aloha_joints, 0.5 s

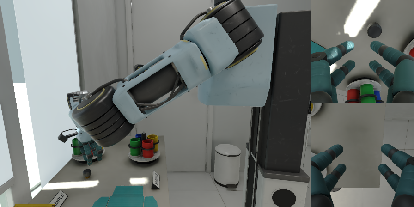R joints 30 61 -29 108 63 -86 106, 501 -329 193, 28 6 -96, 24 -97 0, 57, tips 19 -37 131, 19 37 131, -19 36 131, -19 -36 131. L joints 55 20 -67 77 -117 86 11, 504 58 91, -4 -14 -99, 79 -62 6, 24, tips 19 20 131, 19 -20 131, -19 -20 131, -19 20 131. Torso joints 760. Base. Camera 119 615 411, 24 -95 -19, -97 -24 -2
[0.955, 0.350, -1.165, 1.338, -2.049, 1.499, 0.192, 0.21, 0.019, 0.020, 0.131, 0.019, -0.020, 0.131, -0.019, -0.020, 0.131, -0.019, 0.020, 0.131, 0.523, 1.067, -0.498, 1.884, 1.094, -1.494, 1.844, 0.51, 0.019, -0.037, 0.131, 0.019, 0.037, 0.131, -0.019, 0.036, 0.131, -0.019, -0.036, 0.131, 0.760, 0.000, 0.000, 0.000]

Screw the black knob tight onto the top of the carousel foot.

[1.046, 0.188, -1.284, 1.067, -2.094, 1.463, 0.944, 0.22, 0.019, 0.020, 0.132, 0.019, -0.020, 0.131, -0.019, -0.020, 0.131, -0.019, 0.020, 0.131, 0.521, 1.068, -0.499, 1.884, 1.094, -1.492, 1.844, 0.51, 0.019, -0.037, 0.131, 0.019, 0.037, 0.131, -0.019, 0.036, 0.131, -0.019, -0.036, 0.131, 0.761, 0.000, 0.000, 0.000]
